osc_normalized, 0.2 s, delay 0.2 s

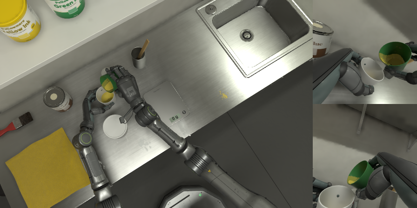R 982 -32 168, 76 23 -61, 65 -22 72, 78, tips 18 10 148, 25 111 152, 4 102 149, -15 106 145, -33 107 130. L 958 41 78, 16 -89 -42, -98 -17 0, 76, tips 18 -9 148, 25 -103 149, 5 -103 149, -16 -97 145, -33 -100 130. Camera 555 -11 1267, 20 -12 -97, -53 -85 0

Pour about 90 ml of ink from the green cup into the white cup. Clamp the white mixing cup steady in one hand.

[0.015, -0.056, -0.014, 0.220, 0.058, 0.000, -0.11, 0.000, 0.000, 0.000, 0.000, 0.000, 0.000, 0.000, 0.000, 0.000, 0.000, 0.000, 0.000, 0.000, 0.000, 0.000, 0.000, 0.000, 0.000, 0.000, 0.000, 0.000, -0.06, 0.000, 0.000, 0.000, 0.000, 0.000, 0.000, 0.000, 0.000, 0.000, 0.000, 0.000, 0.000, 0.000, 0.000, 0.000]
